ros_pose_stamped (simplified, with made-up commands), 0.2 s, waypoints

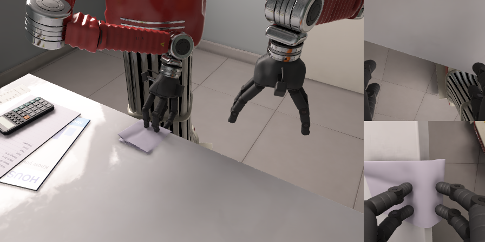R 383 48 3, 41 -21 -89, -78 42 -46, 31, tips 18 -24 147, 18 23 146, -18 23 146, -18 -24 147. L 560 320 190, 0 0 -100, -16 -99 0, 126, tips 18 74 147, 18 -74 147, -18 -74 147, -18 74 147. Camera 1118 184 620, -77 -7 -63, -9 100 1
right_pose: {position: {x: 0.3831, y: 0.0476, z: 0.0033}, orientation: {x: -0.501, y: 0.833, z: -0.200, w: 0.123}}
right_gripper: {position: 0.0309}
right_thumb: {thumb_x: 0.0185, thumb_y: -0.0235, thumb_z: 0.1470}
right_index: {index_x: 0.0184, index_y: 0.0234, index_z: 0.1464}
right_middle: {middle_x: -0.0184, middle_y: 0.0230, middle_z: 0.1462}
right_ring: {ring_x: -0.0184, ring_y: -0.0239, ring_z: 0.1466}
left_pose: {position: {x: 0.5599, y: 0.3201, z: 0.1901}, orientation: {x: -0.997, y: 0.080, z: -0.001, w: 0.000}}
left_gripper: {position: 0.1261}
left_thumb: {thumb_x: 0.0182, thumb_y: 0.0739, thumb_z: 0.1466}
left_index: {index_x: 0.0184, index_y: -0.0742, index_z: 0.1465}
left_middle: {middle_x: -0.0184, middle_y: -0.0742, middle_z: 0.1465}
left_ring: {ring_x: -0.0184, ring_y: 0.0740, ring_z: 0.1469}

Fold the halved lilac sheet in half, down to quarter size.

right_pose: {position: {x: 0.3835, y: 0.0476, z: 0.0028}, orientation: {x: -0.501, y: 0.833, z: -0.200, w: 0.122}}
right_gripper: {position: 0.0306}
right_thumb: {thumb_x: 0.0185, thumb_y: -0.0235, thumb_z: 0.1460}
right_middle: {middle_x: -0.0184, middle_y: 0.0232, middle_z: 0.1462}
right_ring: {ring_x: -0.0184, ring_y: -0.0232, ring_z: 0.1467}
left_pose: {position: {x: 0.5600, y: 0.3202, z: 0.1899}, orientation: {x: -0.997, y: 0.080, z: -0.001, w: 0.000}}
left_thumb: {thumb_x: 0.0184, thumb_y: 0.0739, thumb_z: 0.1460}
left_index: {index_x: 0.0184, index_y: -0.0741, index_z: 0.1465}
left_middle: {middle_x: -0.0184, middle_y: -0.0741, middle_z: 0.1465}
left_ring: {ring_x: -0.0184, ring_y: 0.0740, ring_z: 0.1468}
